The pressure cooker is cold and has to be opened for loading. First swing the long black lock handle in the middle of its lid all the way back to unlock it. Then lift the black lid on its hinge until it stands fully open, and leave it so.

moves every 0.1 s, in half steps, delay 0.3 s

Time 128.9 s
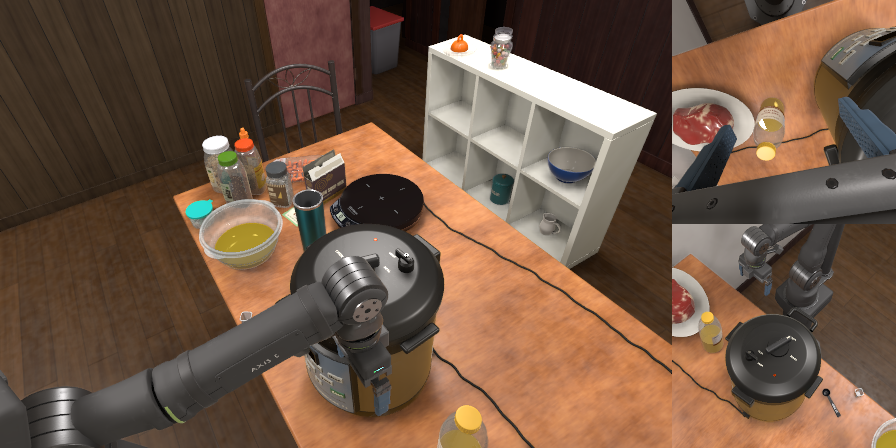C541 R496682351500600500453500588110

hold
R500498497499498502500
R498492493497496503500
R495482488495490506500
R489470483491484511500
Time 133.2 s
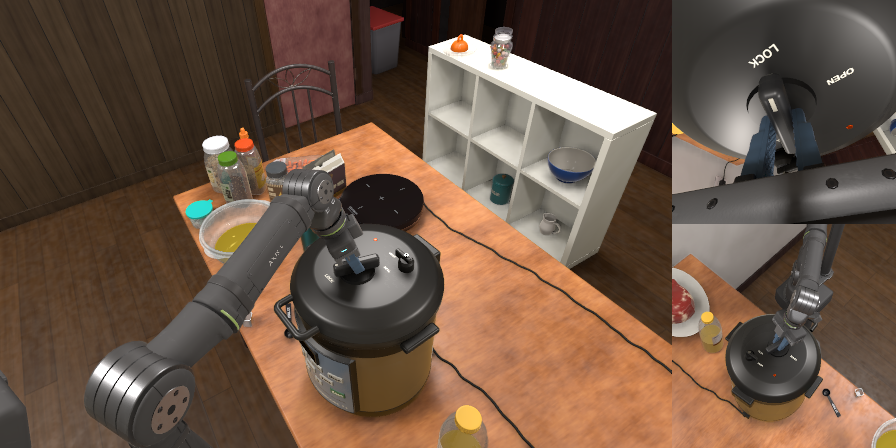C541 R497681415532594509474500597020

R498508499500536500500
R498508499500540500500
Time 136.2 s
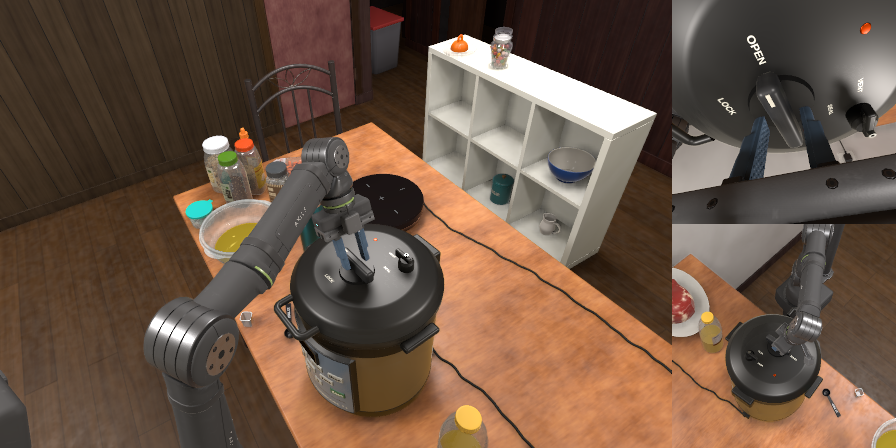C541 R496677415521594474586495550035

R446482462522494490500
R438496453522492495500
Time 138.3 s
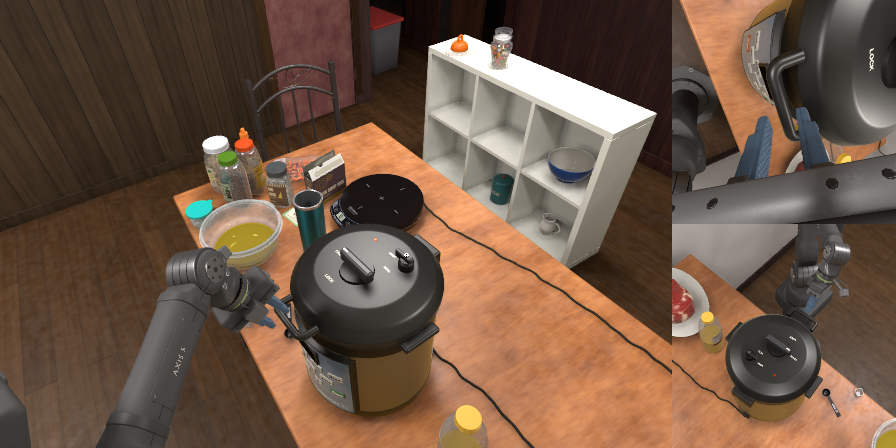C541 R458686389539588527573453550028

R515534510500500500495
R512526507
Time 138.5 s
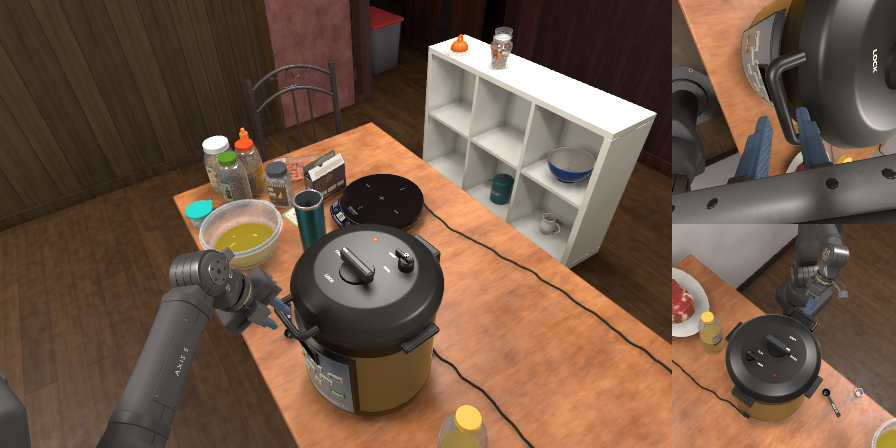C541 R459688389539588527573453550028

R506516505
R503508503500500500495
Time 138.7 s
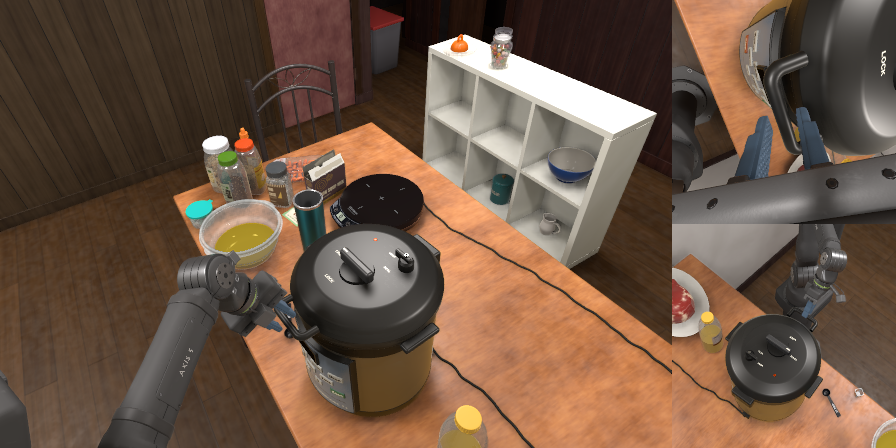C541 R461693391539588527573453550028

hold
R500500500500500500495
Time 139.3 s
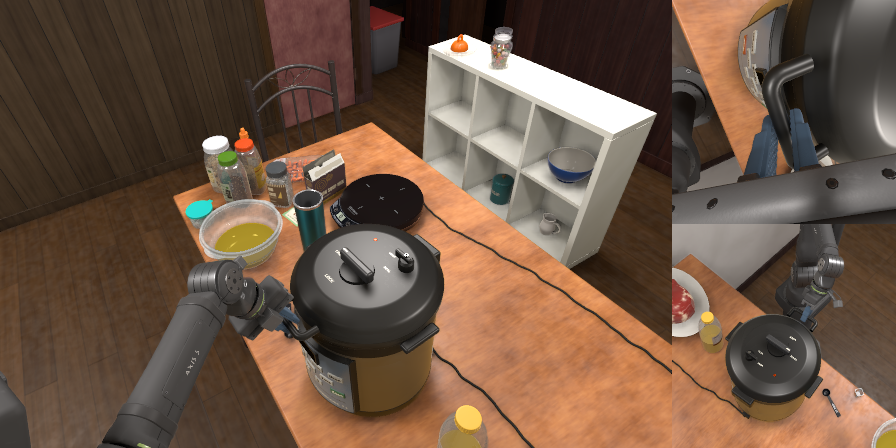C541 R462696392538588527573453550016

R502488501501502498500
R503472503
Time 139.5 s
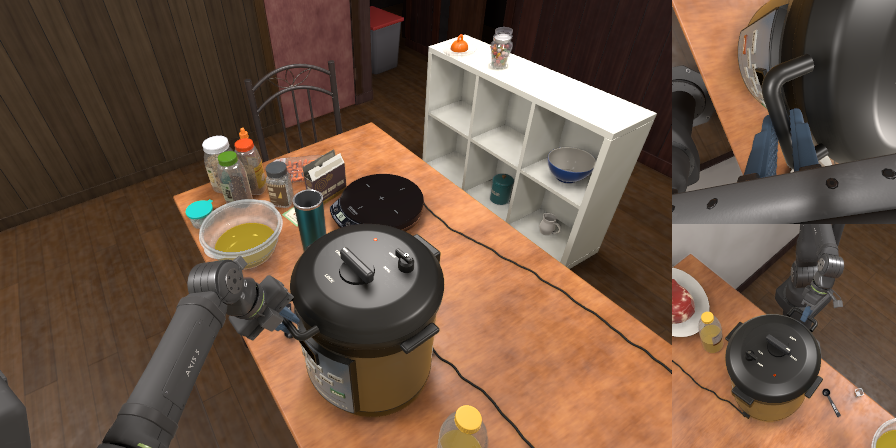C541 R462696392538589526573453551015

R506446502504502495500
R510424506506502492500
R515408510508502491500
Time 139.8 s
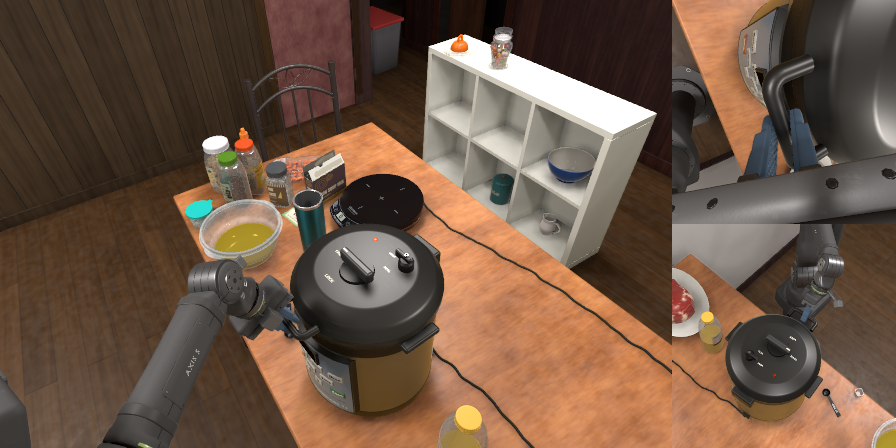C541 R462695392538588526572453551015

R520398514508502491500
R527396517508502491500
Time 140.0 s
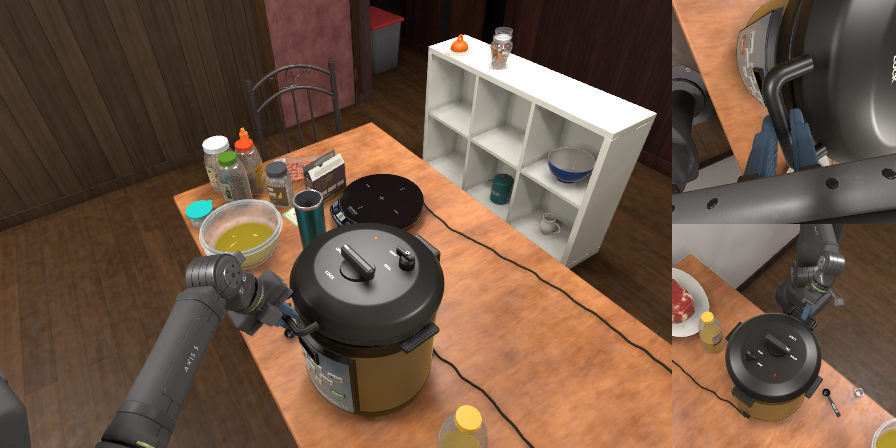C541 R462689392540588527572452550015

R532396521509502489500
R536398525510502488500
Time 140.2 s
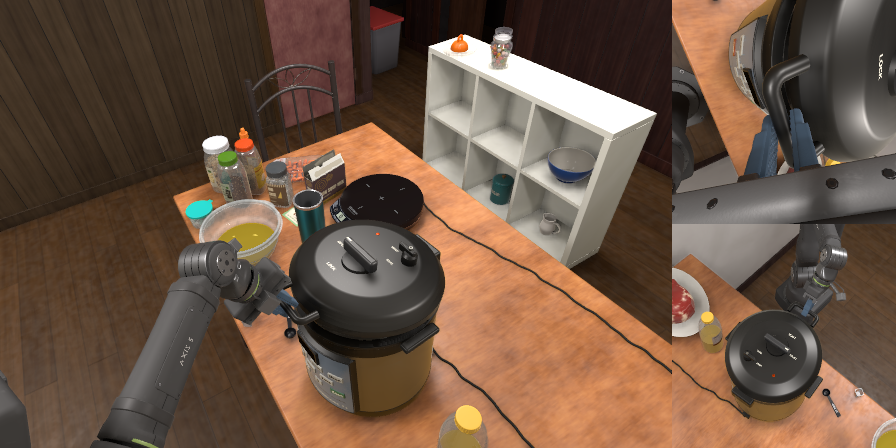C541 R464679393542586529570449550015

R541402526510502488500
R545404530507502488500
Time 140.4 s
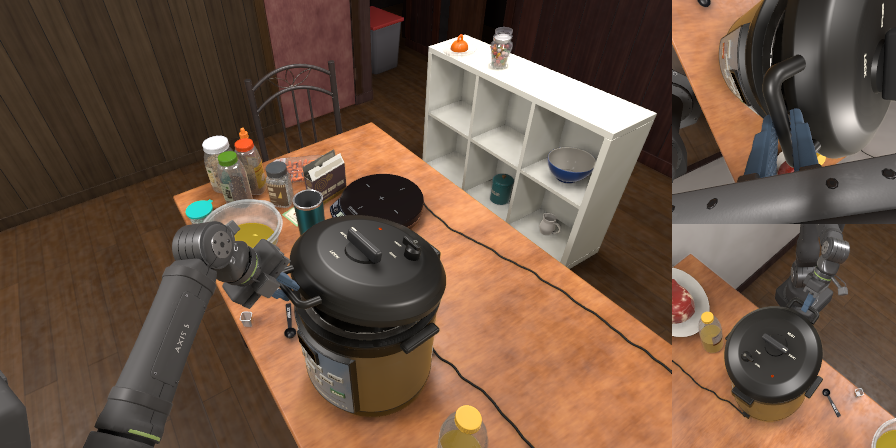C541 R466668395544584531569446549016

R550406534509502486500
R554412535510502488500
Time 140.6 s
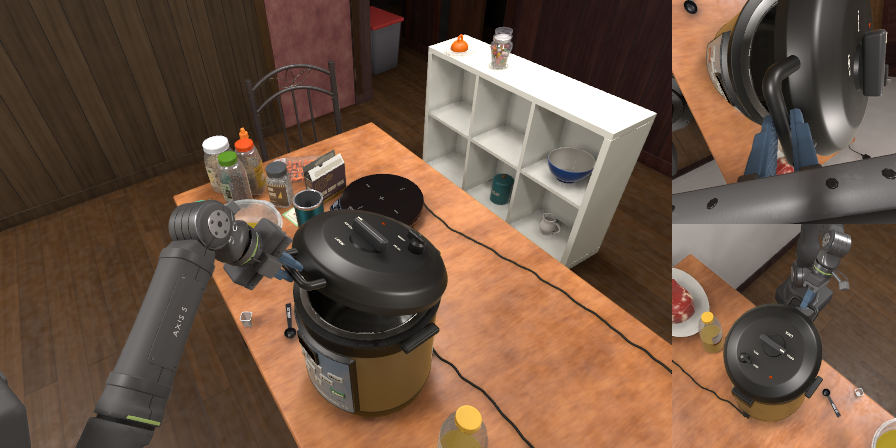C541 R470657397547582533567442547016

R559418539510500488500
R565420544510500485500
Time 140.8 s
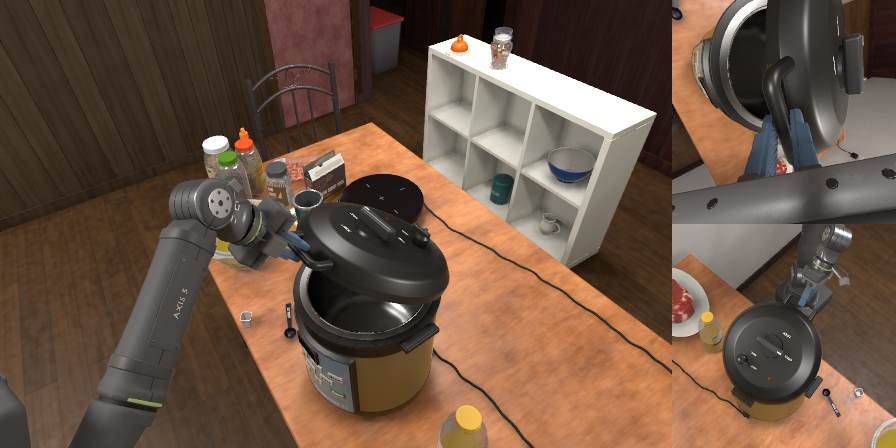C541 R475647401550579534565439545016

R568426546510502485500
R570432548510502485500
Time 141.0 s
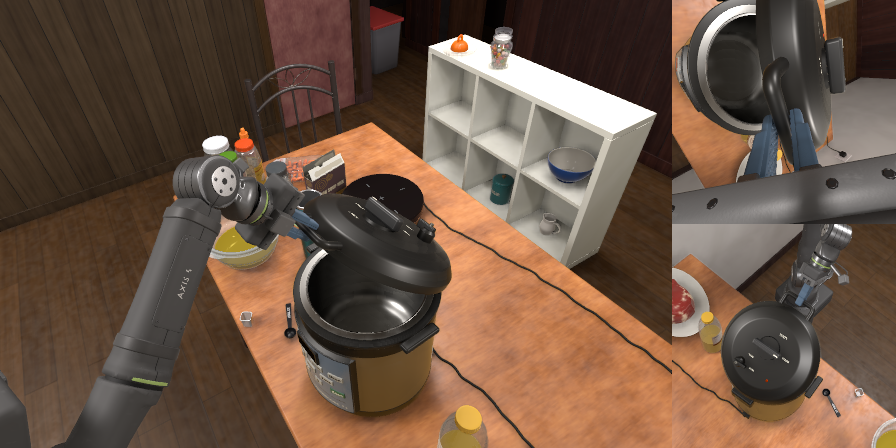C541 R479640403552577536563436544016

R574438549510500485500
R577444551510500485500
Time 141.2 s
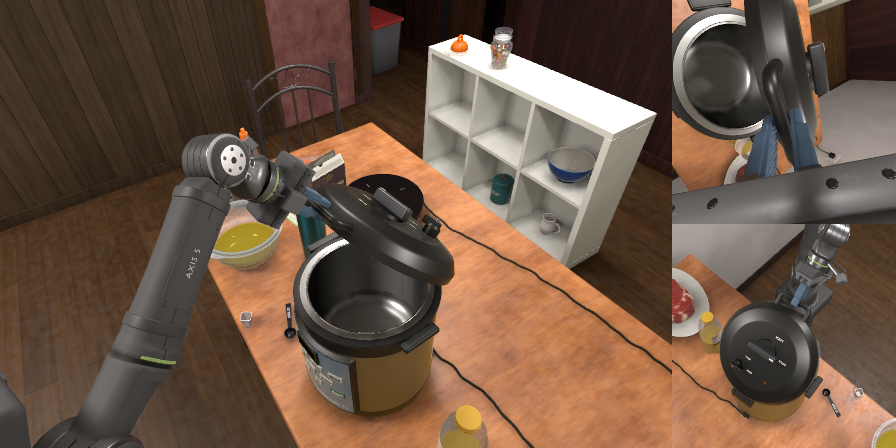C541 R487630409557573539560431541015

R580450554511500483500
R580456554511500483500
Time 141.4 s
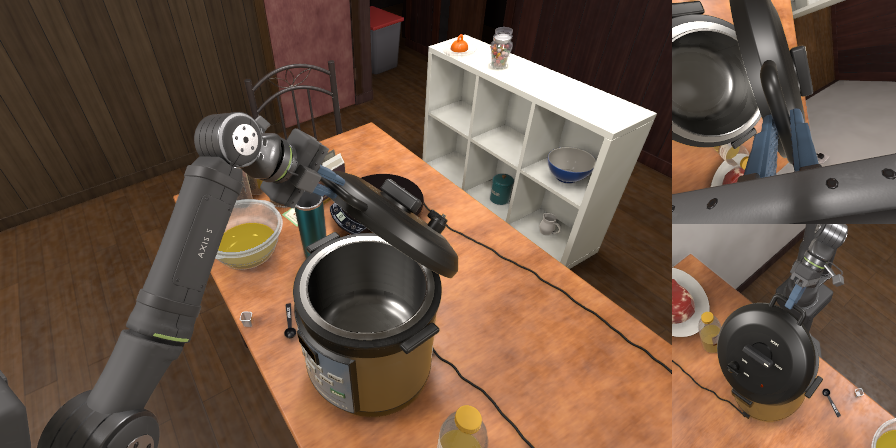C541 R494623414560569541557427539016

R585460558510500485500
R586468559508500484500
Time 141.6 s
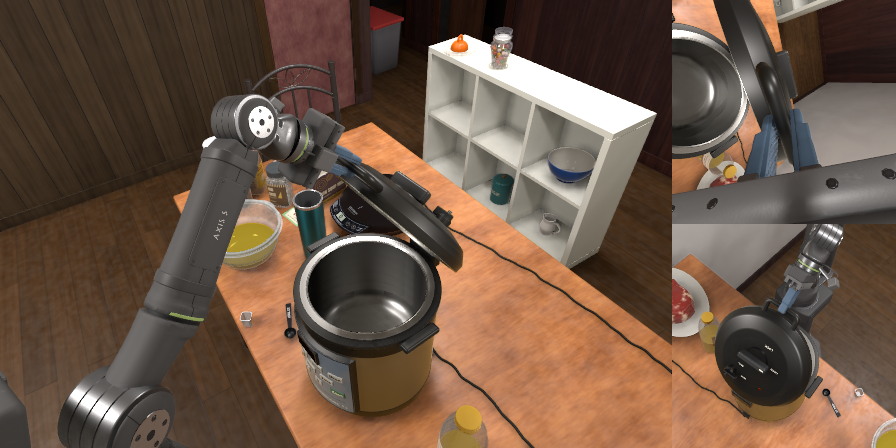C541 R501618418562565543554424537016

R586474559510500482500
R586482559511498483500
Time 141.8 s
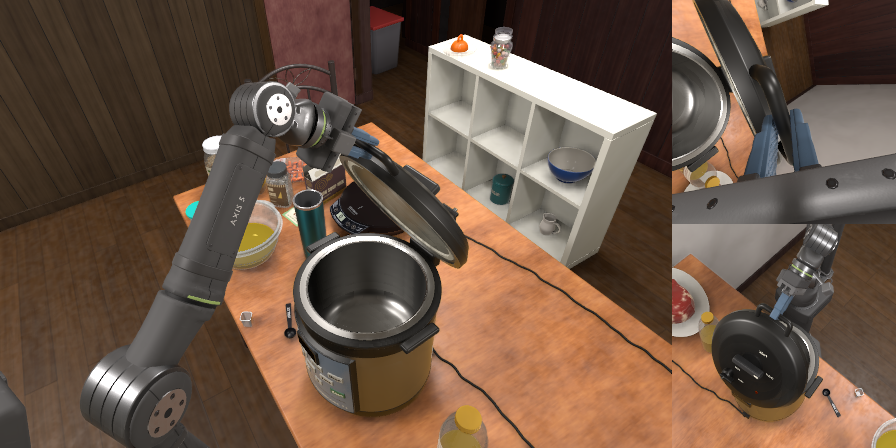C541 R509613424566560545550420534015

R589486562510498482500
R589492562510498482500
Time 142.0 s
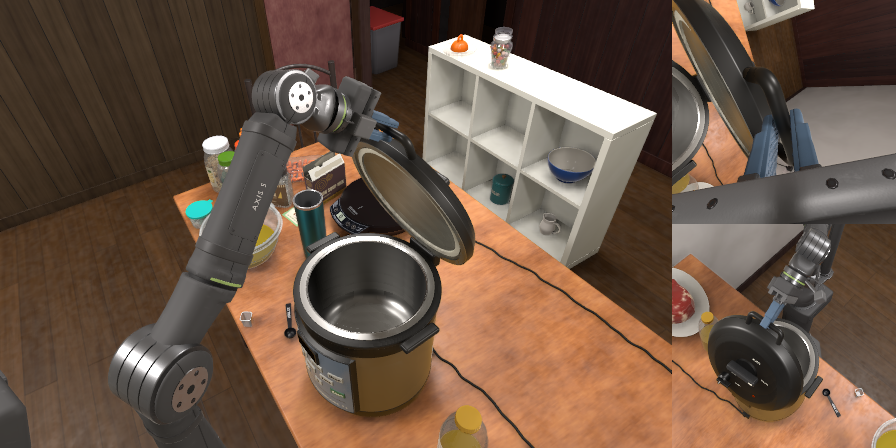C541 R520609432570554548545416530016

R586498559510498482500
R582504555508498484500
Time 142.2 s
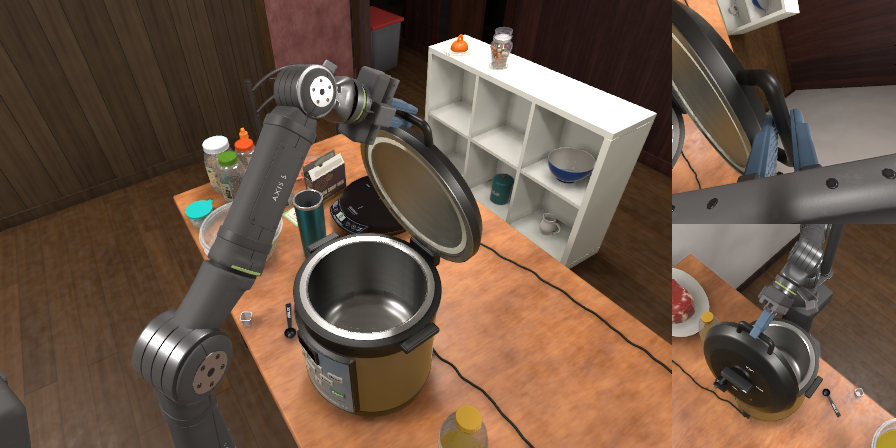C541 R527607437572549549541413527016

R571508549507498485500
R559510542506498487500
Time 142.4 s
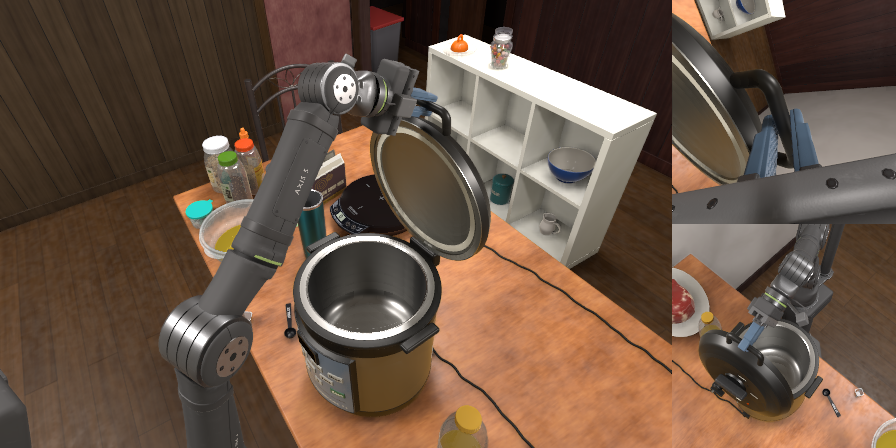C541 R537606443575543551536410523016

R546508533505498488500
R530506520502498491500
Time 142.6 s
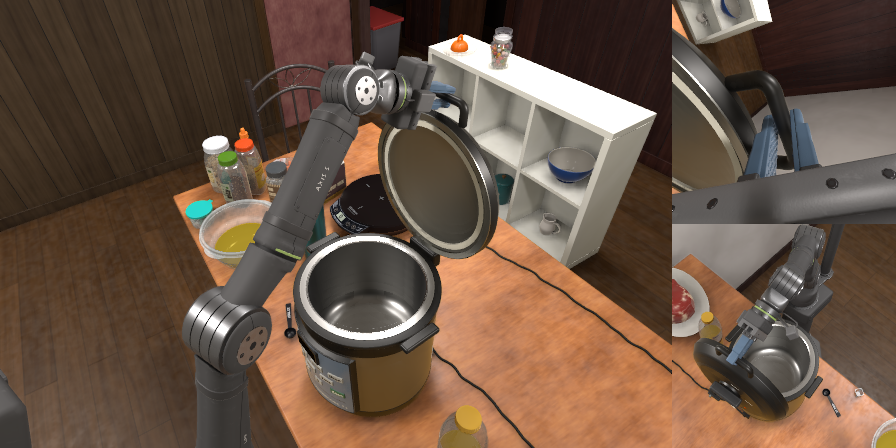C541 R548606450577535553530406519016

R518504513
R506502505500498497500
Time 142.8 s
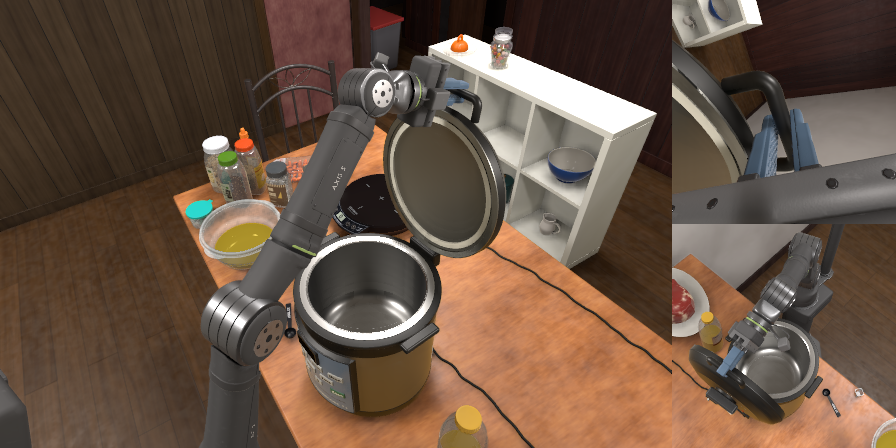C541 R552607454578531554526405517016

hold
hold
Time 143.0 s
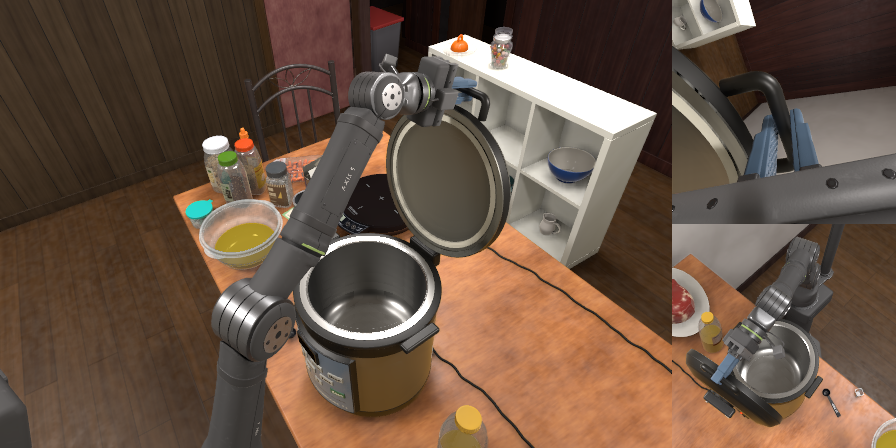C541 R556608457579528554524404515015

hold
R502500501500498497511
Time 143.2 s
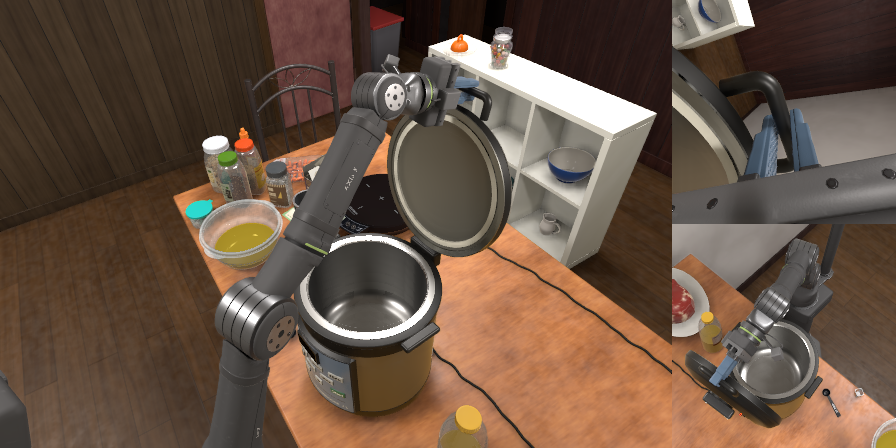C541 R557608457579528554523404515015

hold
hold
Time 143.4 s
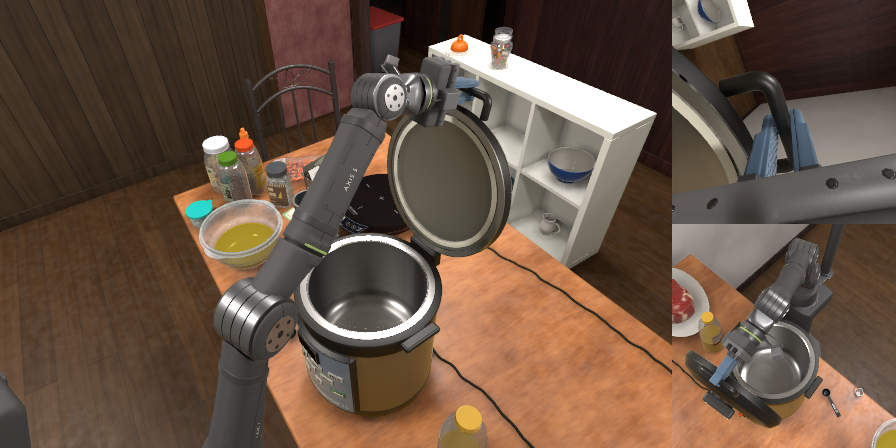C541 R557608457579528554523404515015

hold
hold
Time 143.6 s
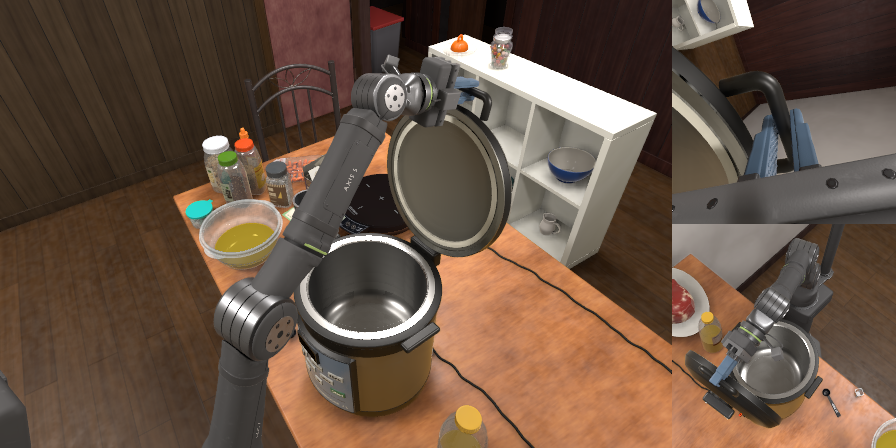C541 R557608457579527555523404515015

R499500502
R494498498500500500500
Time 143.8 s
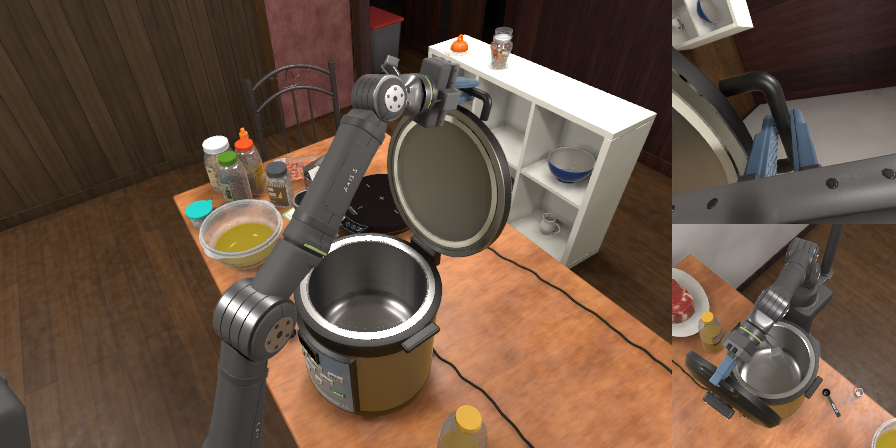C541 R557608457579527555523404515015

R486496491
R470490480
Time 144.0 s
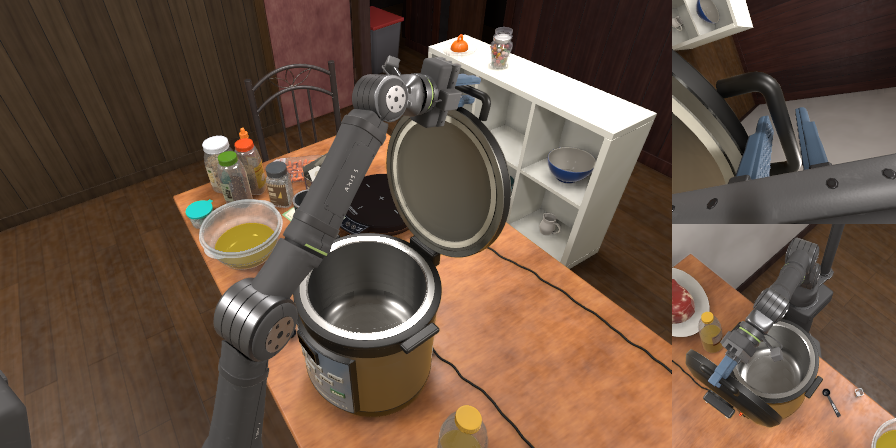C541 R557608457579527555522404515026

R453484469
R438478459500500500540
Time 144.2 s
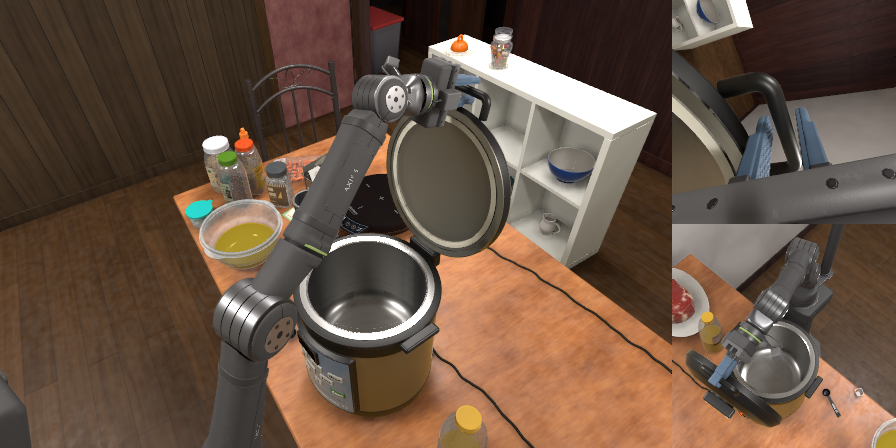C541 R557608457579527555522404515026

R430476452500500500540
R429476451499500502540
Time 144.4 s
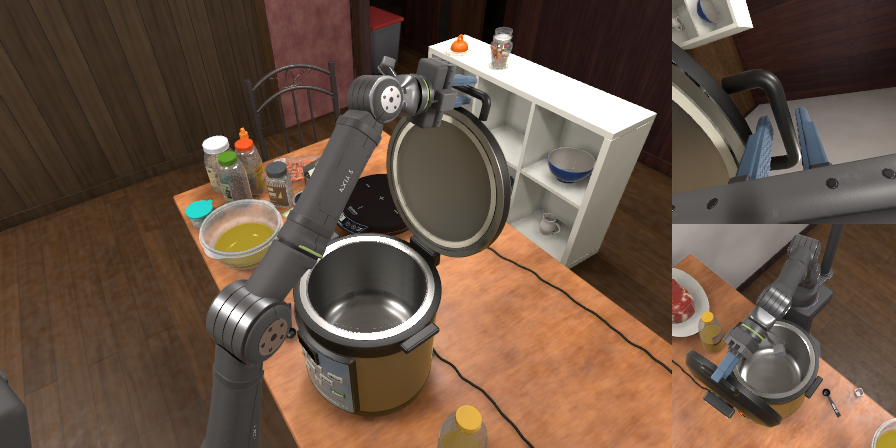C541 R553607454579527555522404515026

R435480456499500502540
R450484466500500500540
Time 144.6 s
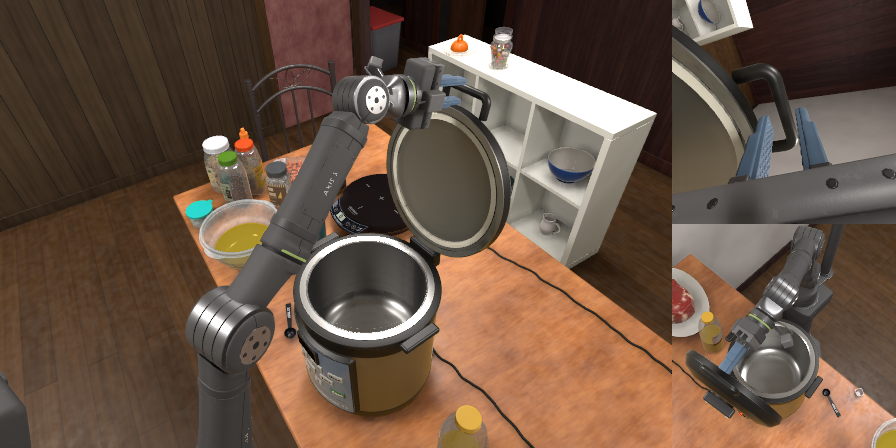C541 R548605451579527555522404515026

R465488476500500500540
R482494487499500502540
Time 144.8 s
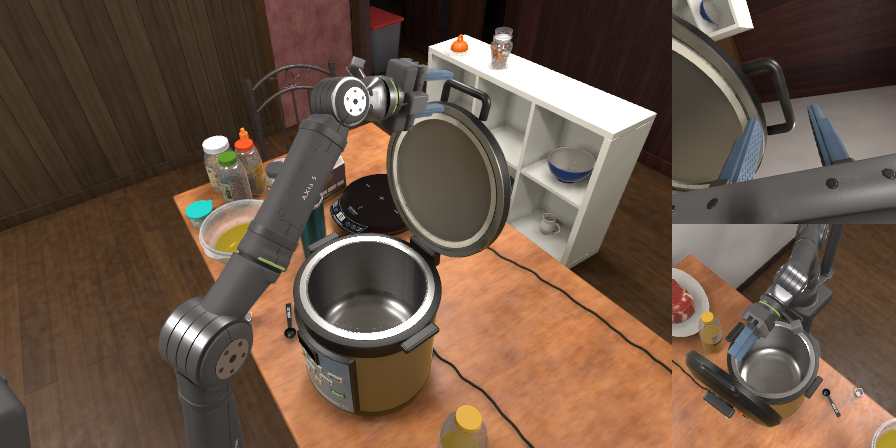C541 R540602445579527555522404515061

R493498496499500502524
R500500500500500500500
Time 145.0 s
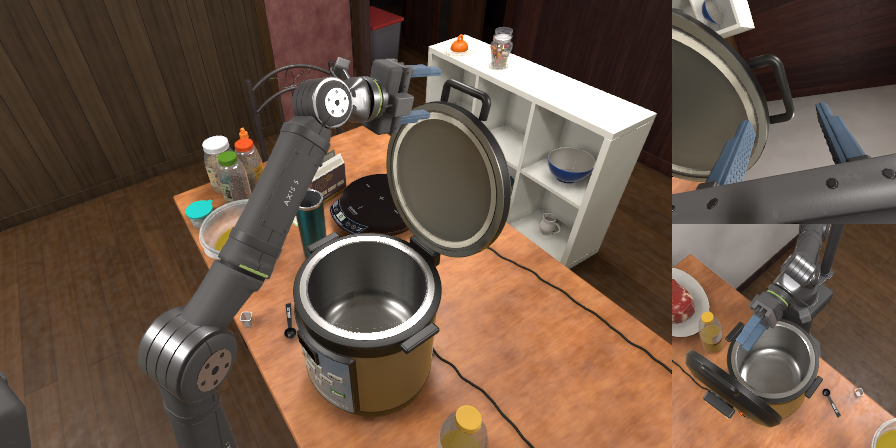C541 R533600440579526555522404515075

hold
hold
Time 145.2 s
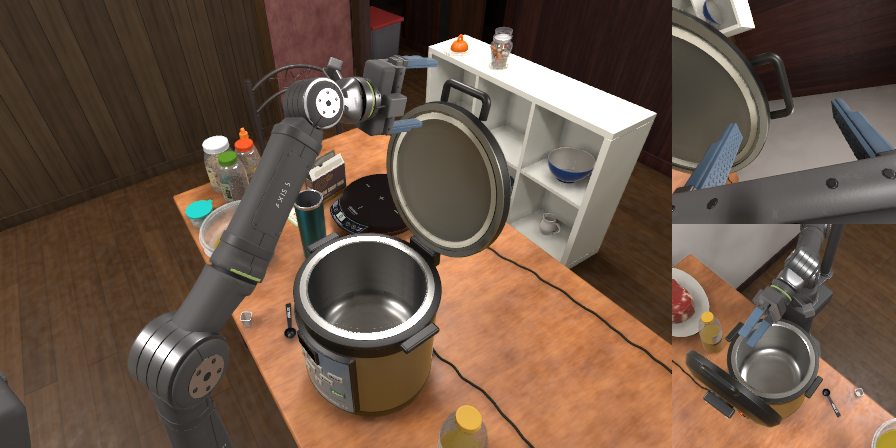C541 R531599439579527555522404515110

hold
hold
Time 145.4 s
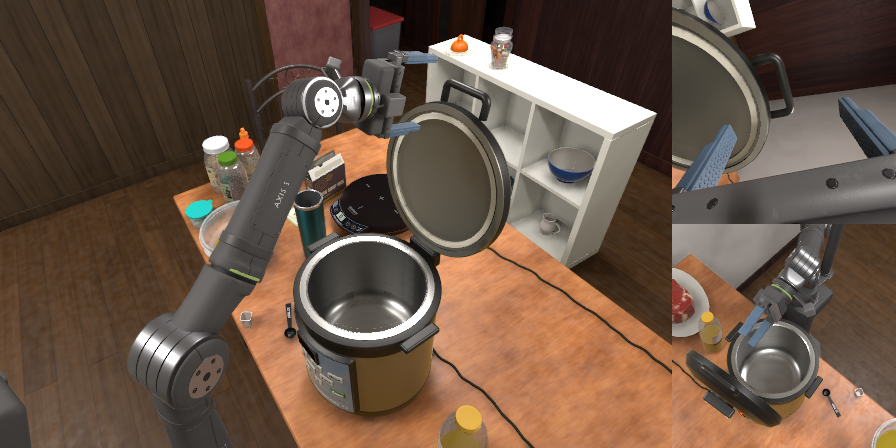C541 R531599439579527555522404515110

hold
hold
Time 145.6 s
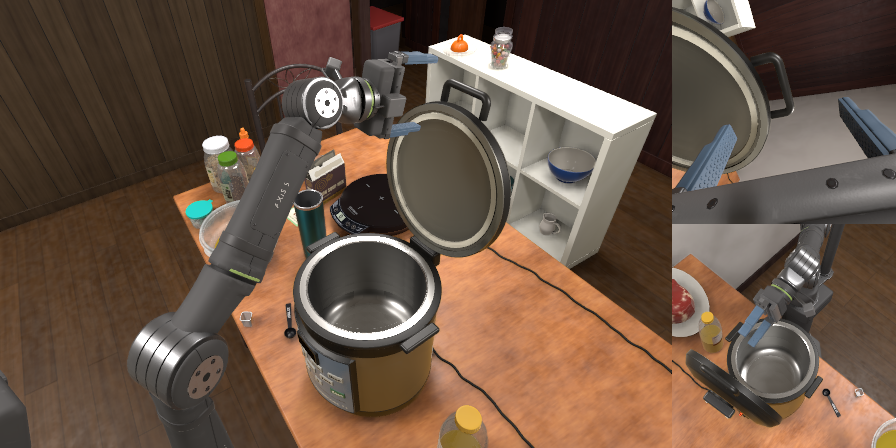C541 R531599439579527555522404515110

hold
hold
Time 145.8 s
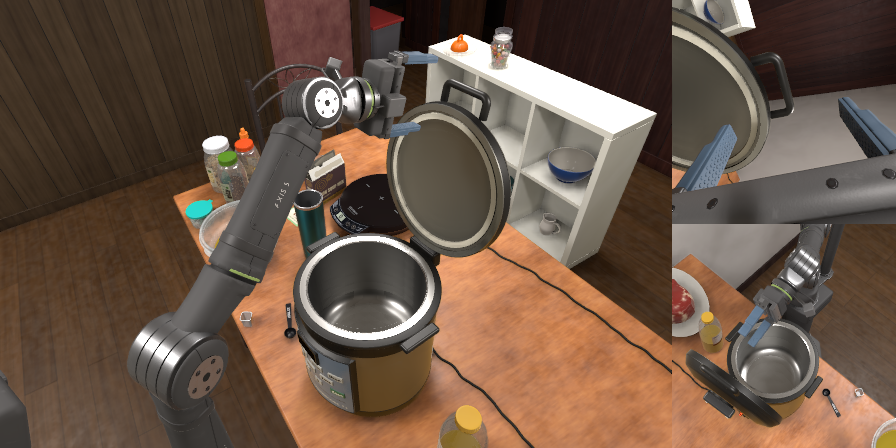C541 R531599439579527555522404515110

hold
hold
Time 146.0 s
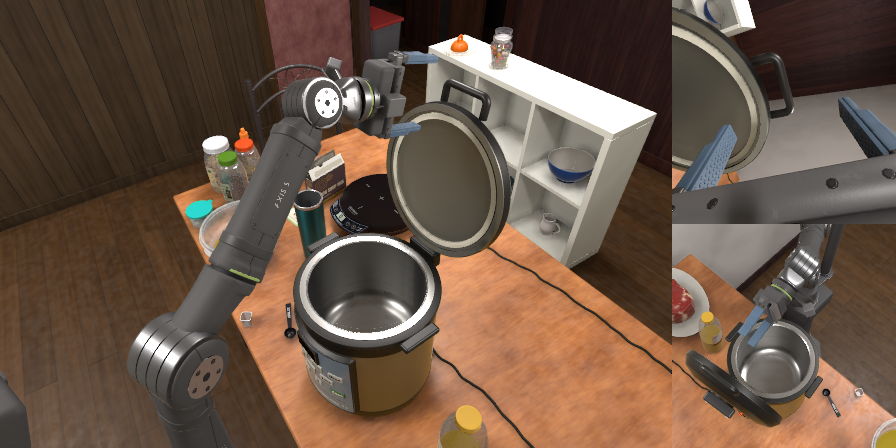C541 R531599439579527555522404515110

hold
hold
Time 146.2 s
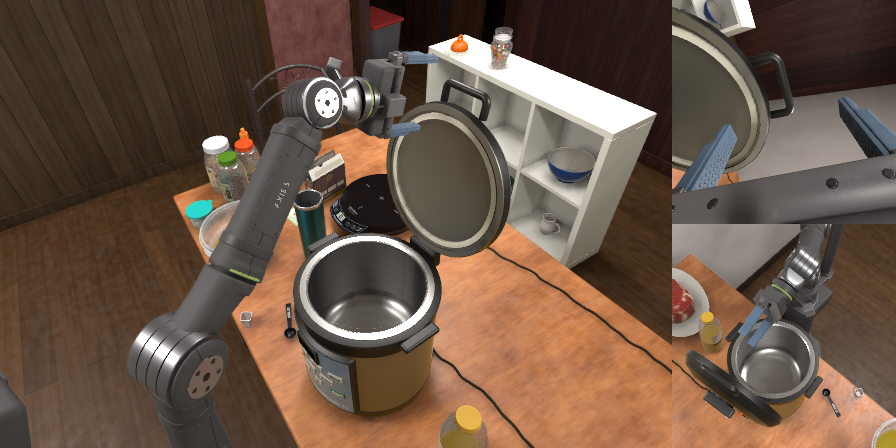C541 R531599439579527555522404515110

done
